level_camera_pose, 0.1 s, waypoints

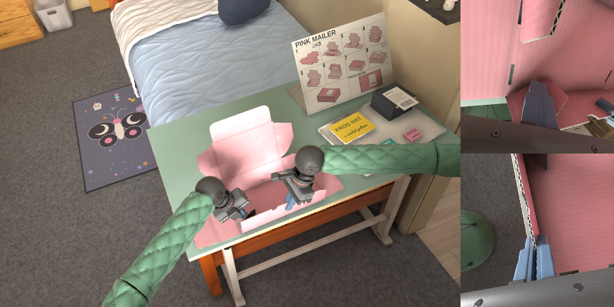R 80 1075 695, -30 95 -12, -38 -1 92, 3. L -63 1088 673, 42 90 13, 83 -44 35, 0. Base. Camera 1129, -8 75 65, 99 10 0
R520769424470595488462499592003 L484772418542590513583456535000 B500500500

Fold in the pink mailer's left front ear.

R520769424469594488461499592000 L489772416542590514583456535000
